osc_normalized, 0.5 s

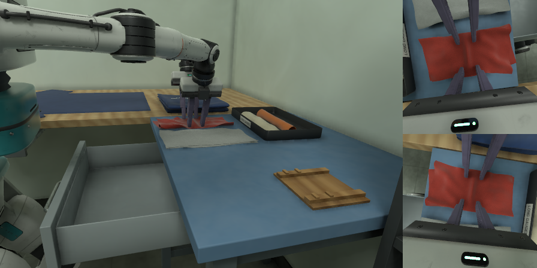R 600 99 838, 4 37 -93, 99 -12 0, 36. L 612 194 837, -4 -26 -97, -99 13 0, 36. Base. Camera 274 -734 1087, 37 88 -31, 93 -38 3

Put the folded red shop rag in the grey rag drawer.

[0.000, 0.000, 0.000, 0.000, 0.000, 0.000, 0.35, 0.000, 0.000, 0.000, 0.000, 0.000, 0.000, 0.34, 0.000, 0.000, 0.000]
